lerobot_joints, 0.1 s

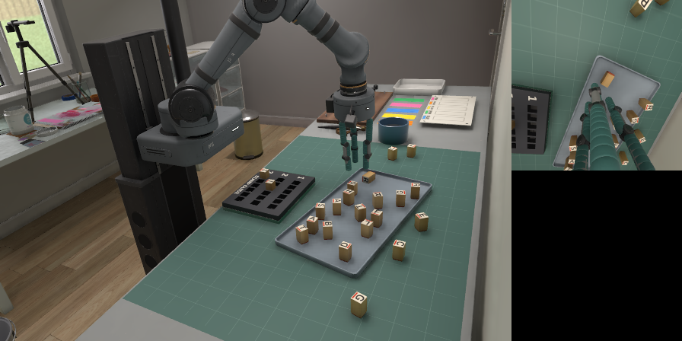R joints 38 -69 36 98 -9 50 -129, 524 126 74, 2 7 -100, 59 81 7, 37. Torso joints 736. Base. Camera 791 -808 546, -48 76 -44, 87 48 -11
{"j1.pos": 37.8, "j2.pos": -69.0, "j3.pos": 36.1, "j4.pos": 97.6, "j5.pos": -9.3, "j6.pos": 50.5, "j7.pos": -128.9, "grip.pos": 29, "t1.pos": 736.1, "forward.pos": 0.0, "left.pos": 0.0, "turn_left.pos": 0.0}

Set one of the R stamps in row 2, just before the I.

{"j1.pos": 36.4, "j2.pos": -67.1, "j3.pos": 37.6, "j4.pos": 94.7, "j5.pos": -9.0, "j6.pos": 51.3, "j7.pos": -143.9, "grip.pos": 29, "t1.pos": 736.1, "forward.pos": 0.0, "left.pos": -0.3, "turn_left.pos": 0.0}
